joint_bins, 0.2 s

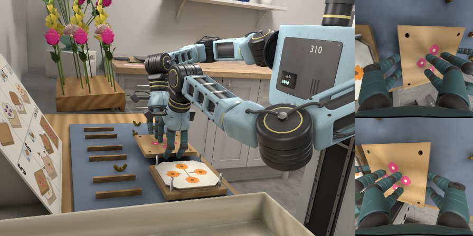R joints 57 79 -69 119 -86 72 -54, 395 -260 49, 0 32 -95, 0 -95 -32, 49, tips 19 -31 131, 19 34 131, -19 34 131, -19 -31 131. L joints 60 -1 -74 86 -118 84 -11, 396 -157 51, 0 -32 -95, 0 -95 32, 48, tips 19 31 131, 19 -33 131, -19 -34 131, -19 31 131. Torso joints 648. Base. Camera 674 623 376, -34 -90 -28, -94 33 9

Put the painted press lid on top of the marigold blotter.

135 129 135 132 135 139 133 77 128 128 128 128 127 128 128 127 128 128 128 128 135 129 134 134 134 137 132 74 128 128 128 128 129 128 128 129 128 128 128 128 128 128 128 128
